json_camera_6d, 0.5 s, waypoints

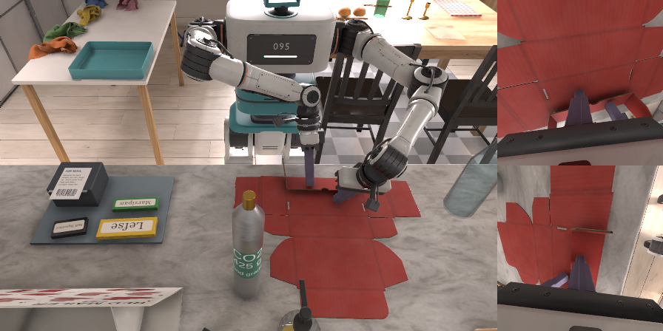R 184 47 1018, 10 93 36, 8 -37 93, 0. L 261 97 987, -20 40 89, -98 -13 -16, 0. Base. Camera 776, 2 -71 -70
{"right": {"position": [0.184, 0.047, 1.018], "rotation": [-0.992, 0.064, 0.109, 0.078, -0.371, 0.925], "gripper": 0.000}, "left": {"position": [0.261, 0.097, 0.987], "rotation": [-0.055, 0.905, -0.421, -0.978, -0.135, -0.162], "gripper": 0.000}, "base": [0.000, 0.000, 0.000]}

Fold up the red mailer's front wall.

{"right": {"position": [0.180, 0.028, 1.026], "rotation": [-0.998, 0.053, 0.031, 0.003, -0.459, 0.888], "gripper": 0.000}, "left": {"position": [0.262, 0.107, 0.999], "rotation": [-0.057, 0.914, -0.403, -0.979, -0.131, -0.159], "gripper": 0.000}, "base": [0.000, 0.000, 0.000]}
